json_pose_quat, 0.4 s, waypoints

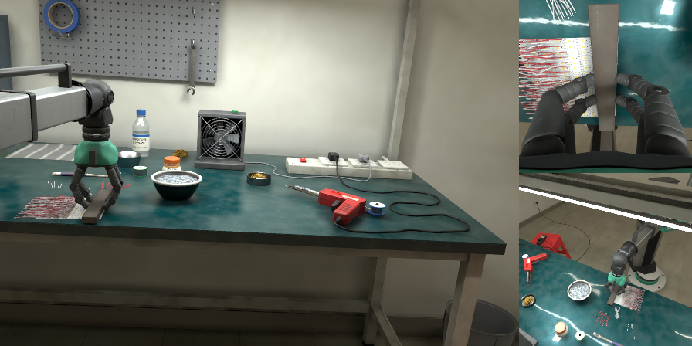R 526 -678 18, 0 0 -100, -65 -76 0, 25, tips 19 -20 145, 18 21 146, -18 21 146, -18 -20 145. Camera -467 -113 411, 64 -72 -26, -74 -67 7
{"arm": {"position": [0.526, -0.678, 0.018], "rotation": [0.000, -0.938, 0.346, 0.002], "gripper": 0.025, "thumb": [0.019, -0.020, 0.145], "index": [0.018, 0.021, 0.146], "middle": [-0.018, 0.021, 0.146], "ring": [-0.018, -0.020, 0.145]}}

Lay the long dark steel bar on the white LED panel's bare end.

{"arm": {"position": [0.526, -0.678, 0.017], "rotation": [0.000, -0.940, 0.342, 0.002], "gripper": 0.035, "thumb": [0.019, -0.026, 0.145], "index": [0.018, 0.026, 0.146], "middle": [-0.018, 0.026, 0.146], "ring": [-0.018, -0.025, 0.146]}}
